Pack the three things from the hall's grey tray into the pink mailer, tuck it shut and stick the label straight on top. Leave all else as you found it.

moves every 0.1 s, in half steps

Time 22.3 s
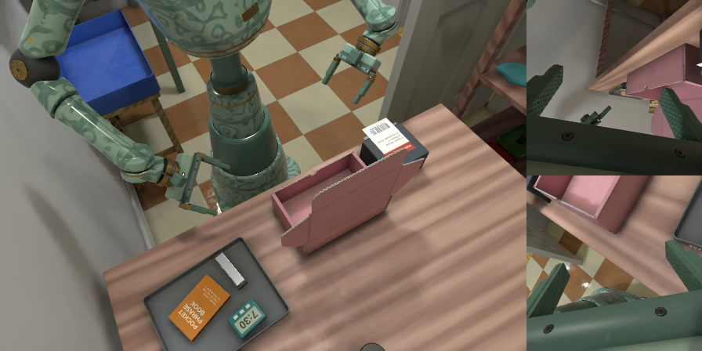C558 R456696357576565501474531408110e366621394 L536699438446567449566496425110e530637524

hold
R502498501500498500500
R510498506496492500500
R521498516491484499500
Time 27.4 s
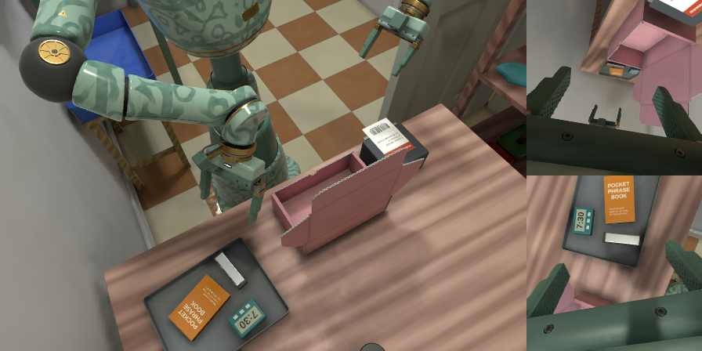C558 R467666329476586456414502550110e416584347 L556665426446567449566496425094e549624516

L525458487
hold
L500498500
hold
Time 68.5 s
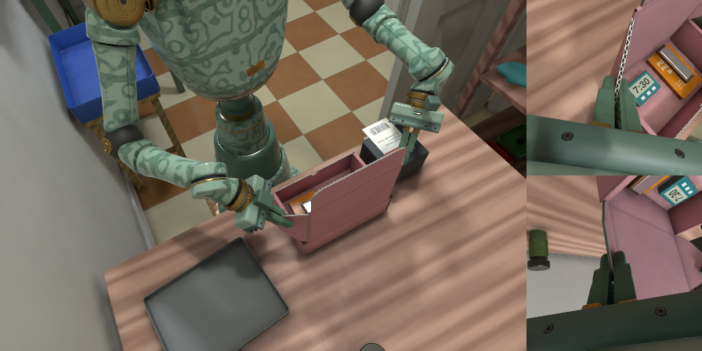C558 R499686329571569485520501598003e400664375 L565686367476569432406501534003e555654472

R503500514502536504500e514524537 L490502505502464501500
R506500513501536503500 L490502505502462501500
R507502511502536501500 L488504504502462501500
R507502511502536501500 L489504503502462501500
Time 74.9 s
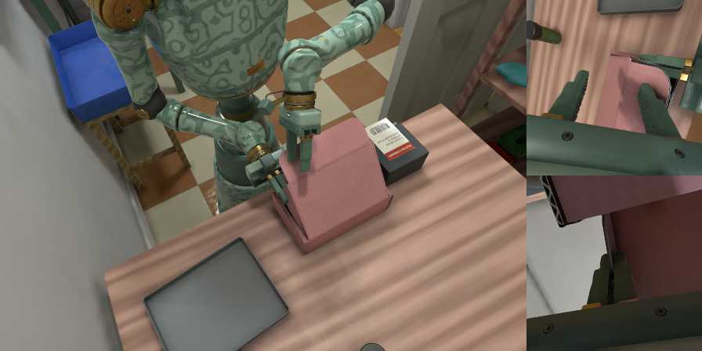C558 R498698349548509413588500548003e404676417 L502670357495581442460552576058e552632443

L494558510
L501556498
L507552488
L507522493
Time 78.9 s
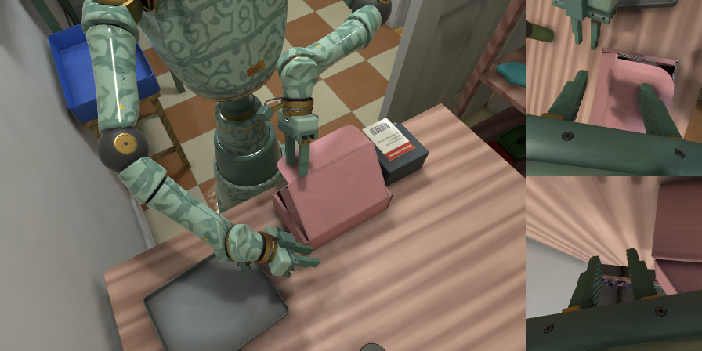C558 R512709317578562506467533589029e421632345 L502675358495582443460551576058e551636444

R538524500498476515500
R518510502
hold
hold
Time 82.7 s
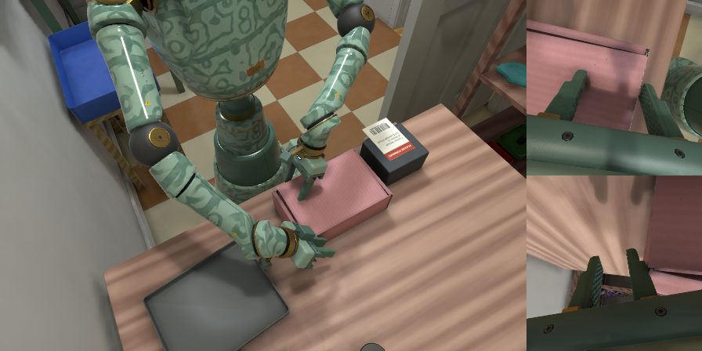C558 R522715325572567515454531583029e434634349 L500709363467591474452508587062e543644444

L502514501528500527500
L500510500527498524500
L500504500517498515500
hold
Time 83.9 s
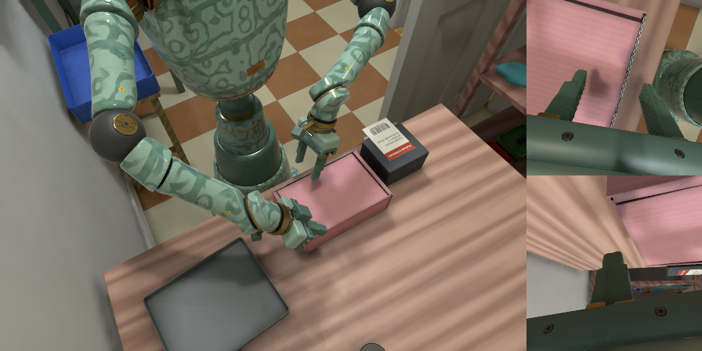C558 R519701330571570510468519593000e426614340 L508700373476592468447515584062e558640456

R494482543521528508500 L552504556479490473500
R494482543518528509500 L552504556479490473500
R496484540518526509500 L553504555479490473500
R497490524511516505500 L553504555479492473500
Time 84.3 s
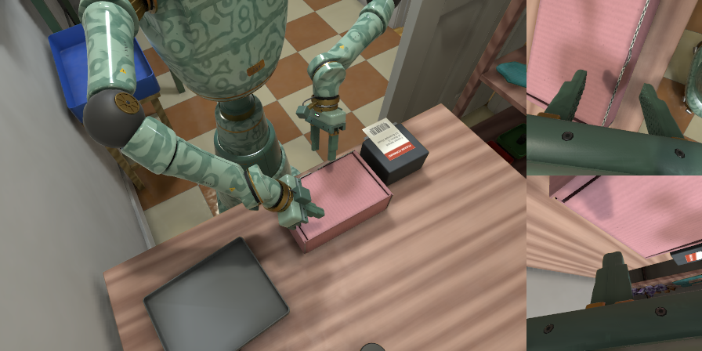C558 R517696341567574505491502600000e431603340 L522701387499587450447542574062e565643472

R499498509503506502500 L555502556479492473500
L553500555478490475500
R500498500 L552500556478490472500
L554500557478490472500
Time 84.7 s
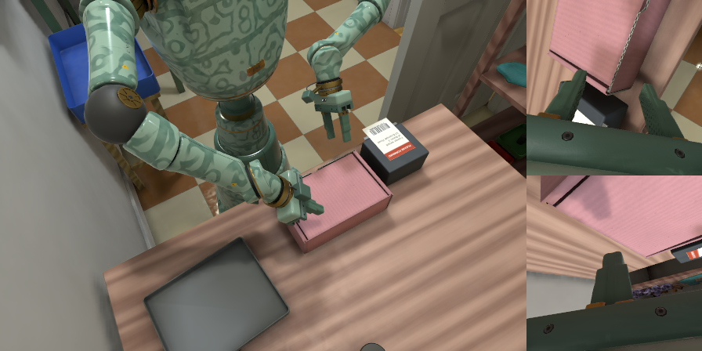C558 R517696342567574504494500600000e432601340 L534702399520576438453563562062e567646489

L554500557479490473500
L552500556479490473500
L554500557478490472500
L554498557478490472500e495494561
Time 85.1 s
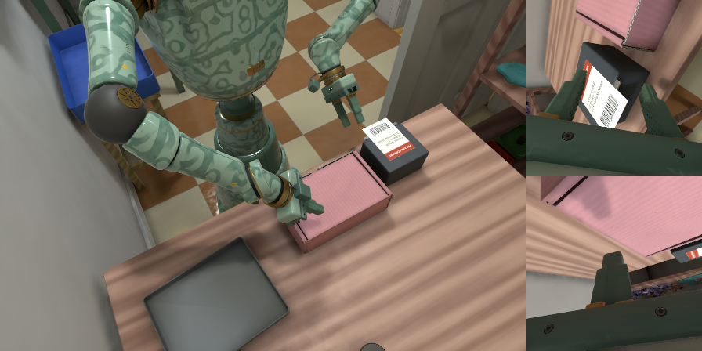C558 R517696342567574504494500600000e432601340 L546702412539559429464581547062e566646506

L551496558478490472500e496492552
L551496558477490473500
L549496554478490475500
L528498534487494483500
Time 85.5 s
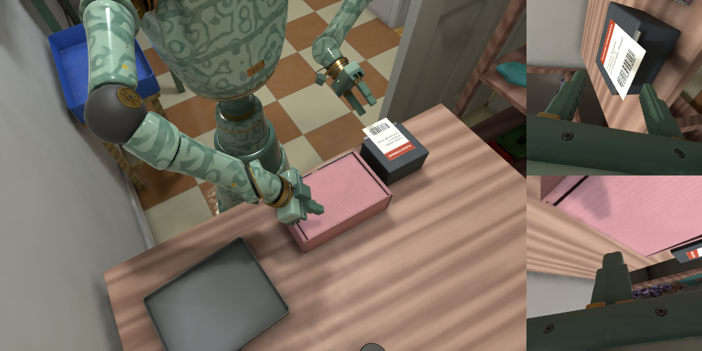C558 R517696342567574504494500600000e432601340 L557701424554537424478593530062e565645517

hold
hold
hold
L500514496492506495469
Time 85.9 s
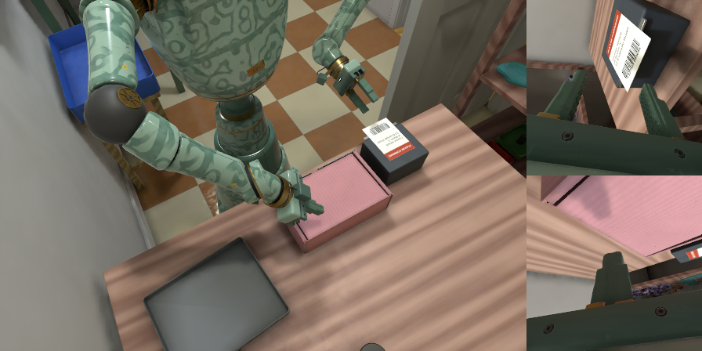C558 R517696341567574504494500600000e432601340 L558701425555534424480594528062e564645518

L503530492481514488500
L502536489478516486500
L500534488480516487500
L505526484485512490500
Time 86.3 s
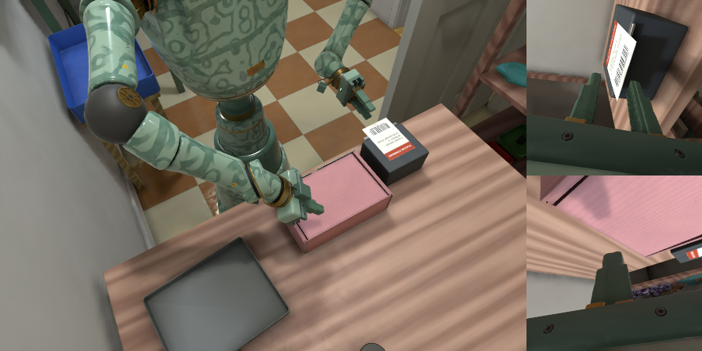C558 R517696342567574504494500600000e432601340 L559708423549517414492599515031e561650515

L508520479490508494500
L513512472495504497500
L516506470
L511500479500500500500
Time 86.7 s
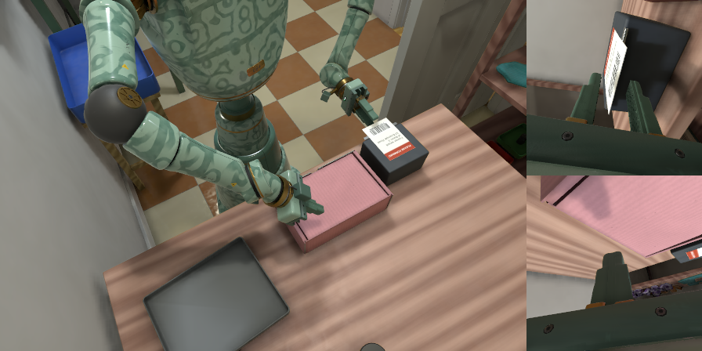C558 R517696342567574504494500600000e432601340 L561712417546511412495599510031e560653510

hold
hold
hold
hold
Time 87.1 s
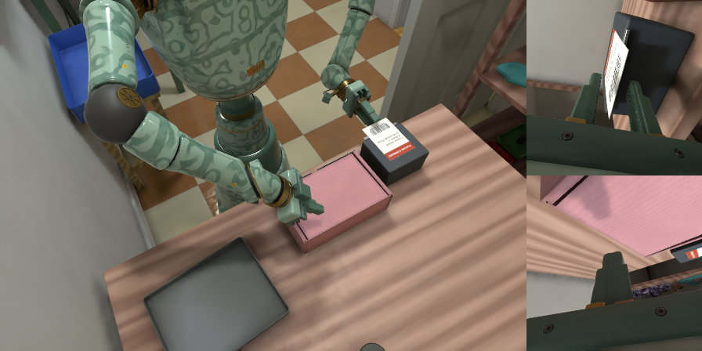C558 R517696342567574504494500600000e432601340 L562712416546511412495599510031e560653509

L500500500500500500470
hold
hold
L499500502
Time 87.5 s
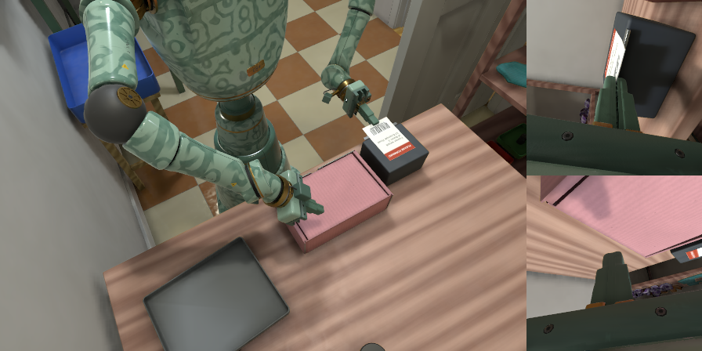C558 R517696342567574504494500600000e432601340 L562711416546510412495599509000e560653509

hold
hold
L498478503e514484504
L496454507
L490436515
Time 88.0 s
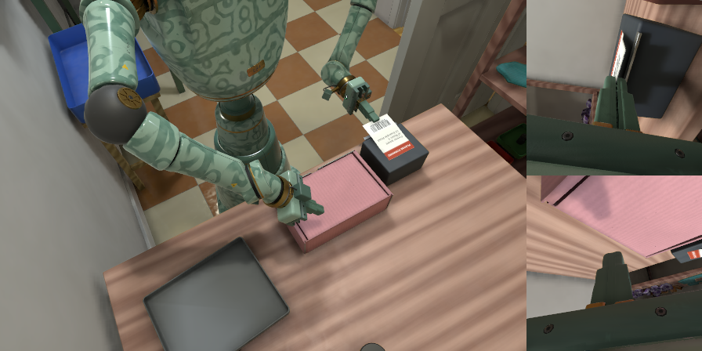C558 R517696341567574504494500600000e432601340 L562708417546511412495599509000e562650511

L482428517
L471442498502500501500
L458464469503500502500
L446482443505500503500e490526456
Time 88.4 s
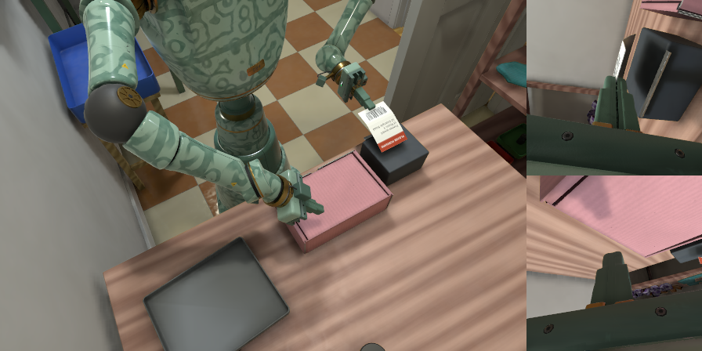C558 R517696342567574504494500600000e432601340 L555695416546513412494599512000e564646514

L440496429507500504500e483538437
L439502424507500504500e474542432
L439502424507498504500e466542429
L437500423508498503500e463538427
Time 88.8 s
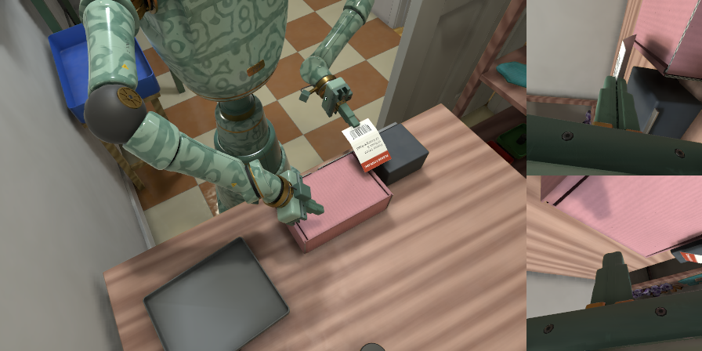C558 R517696342567574504494500600000e432601340 L542694400546519413491598516000e559655499

L437502423510500504500e461534426
L437500423508500505500e457530426
L439500424507500504500e452524425
L439502424507500504500e448518425
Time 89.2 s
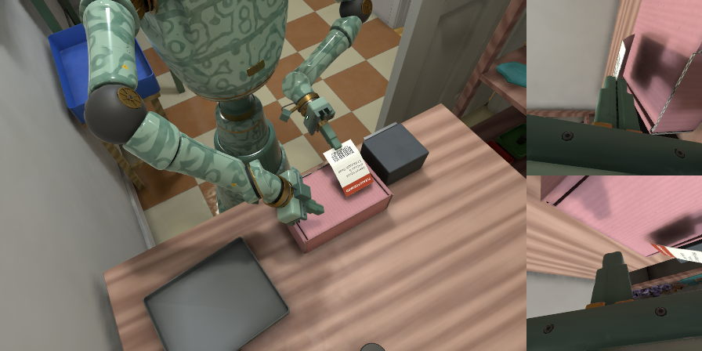C558 R517696342567574504494500600000e432601340 L528695382546525415488597522000e549662483

L442502431508500505500e448514429
L463500458
hold
hold
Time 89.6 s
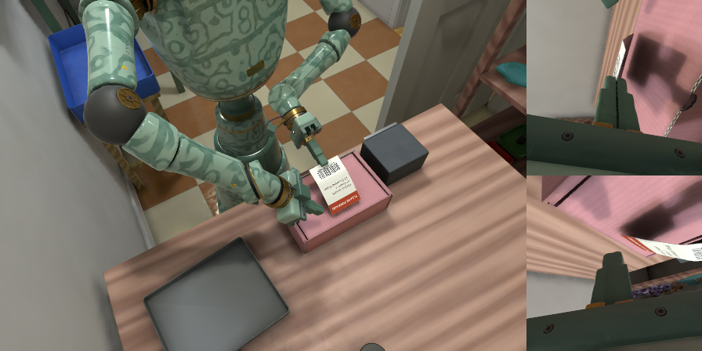C558 R517696341567574504494500600000e432601340 L520695372546529416486596526000e541664473

hold
hold
hold
R521506516 L497514501
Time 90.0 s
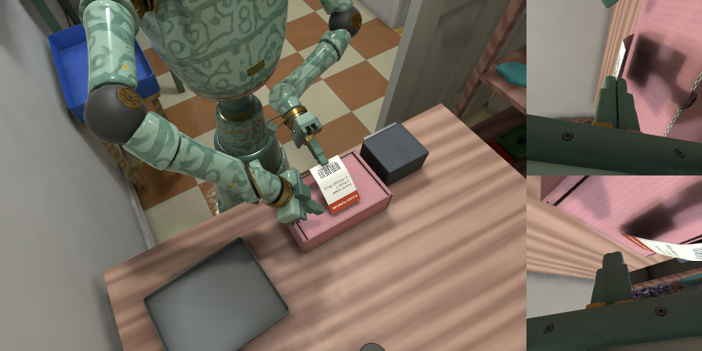C558 R517696341567574504494500600000e432601340 L520695373546529416486596526000e542664473

R545512530 L499528502
R551514535 L498534503
R548514533 L498534503
R540522527 L496534502
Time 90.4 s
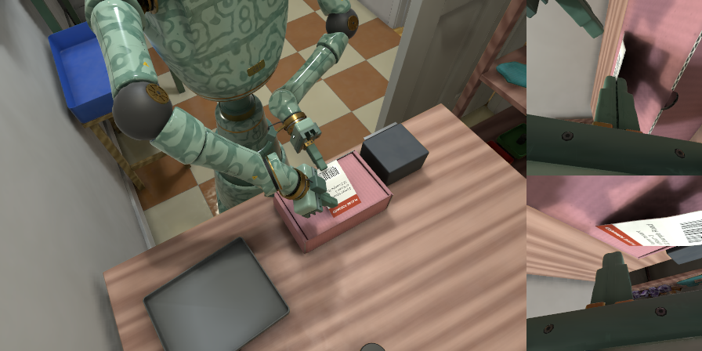C558 R527699348567575504494500600000e443604343 L520702373546529416486596526000e539665473

R531530522 L496532502
R523536517 L496518502
R515540510
R507534504
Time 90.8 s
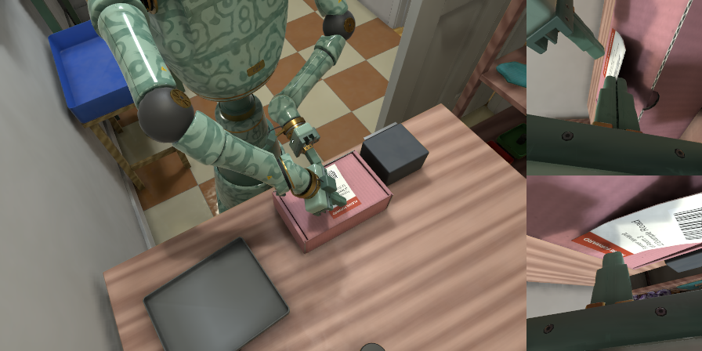C558 R533707352567575504494500600000e448612347 L519706373545529416486596526000e537666473

R502524501500502500500
R497512501
hold
hold
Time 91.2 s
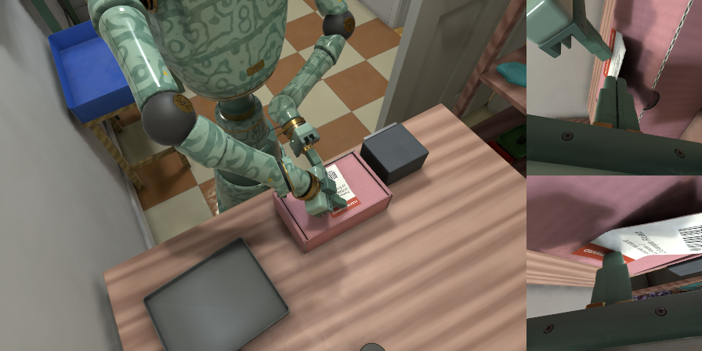C558 R533709352567574504494500600000e448615348 L519706373545529416486596526000e537666473

L499500502500500500510
hold
hold
hold
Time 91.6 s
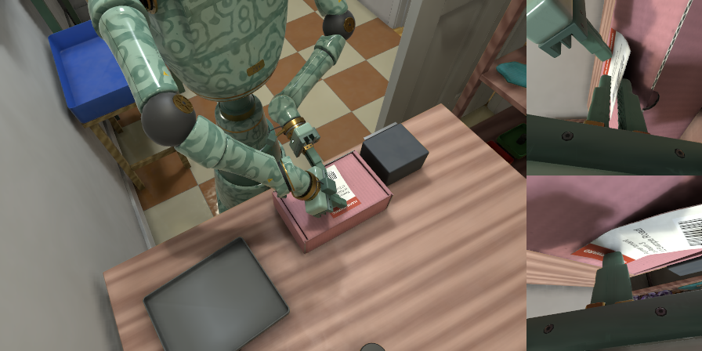C558 R533709352567574504494500600000e448615347 L519706373545529416486596526010e537666473

hold
hold
L497498508
L490492524
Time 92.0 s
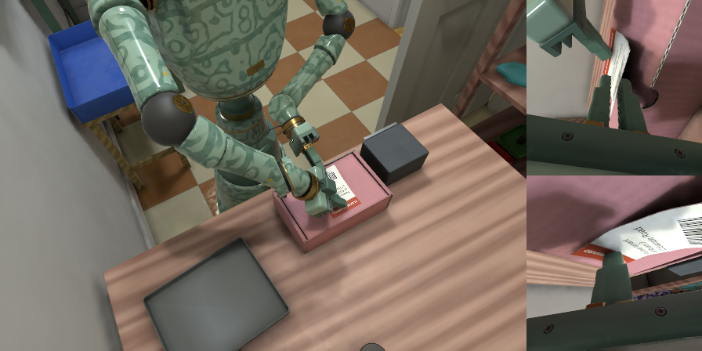C558 R533709352567574504494500600000e448615347 L519706374545529416486596526010e538666473

R499502502 L497486538e515500528
R497488505 L521482546e535492538
R487480525e503468495 L542480553e546486550
R470488555e500472496 L553480559e552480556
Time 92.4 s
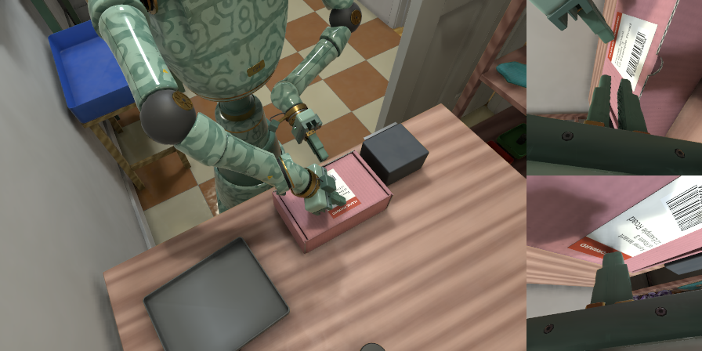C558 R532707354567574504494500600000e449611347 L523703384545530416486595526010e544665482

R468504558e498492499 L556480561e553474559
R482518529e499514502 L559480561e550470560
R497520505 L545484545e538474545
R501512498 L522492518
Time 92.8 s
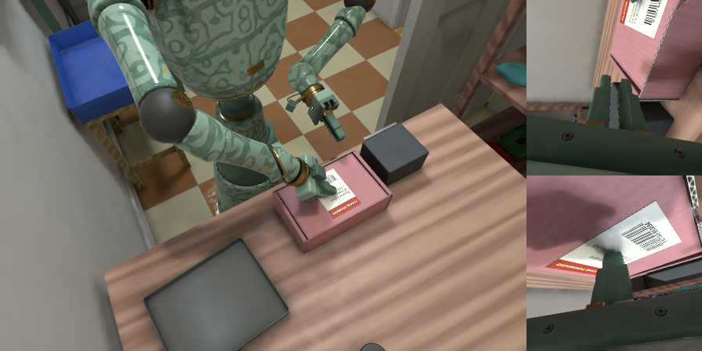C558 R528710362567575504495500600000e448612347 L534699396545530416486596526010e555659494

R502498501
R501486503
R489480521 L500500500
R470490555e484500492
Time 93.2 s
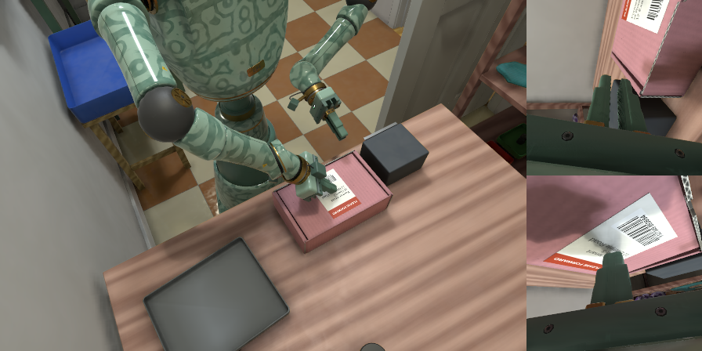C558 R527708364567575504494500600000e448610346 L535699396545529416486596526010e555658495

R467506560e474526493
R482518529e476538497
R497520505e486530500
R501512498e490520501
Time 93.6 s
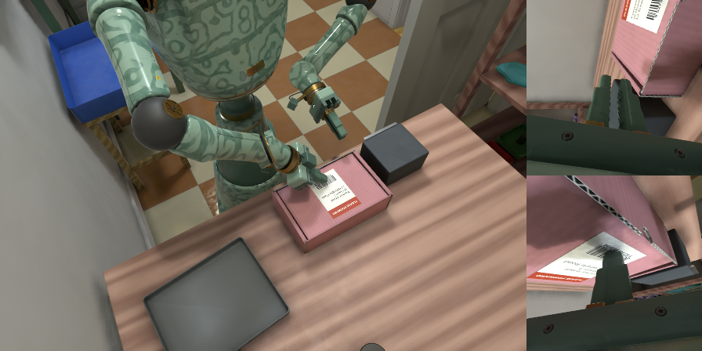C558 R523710371567575504495500600000e444616346 L535698397545529416486596526010e555659495

R497490498e487498494
R490460494e481470486
R489450491e483458485
R493474496
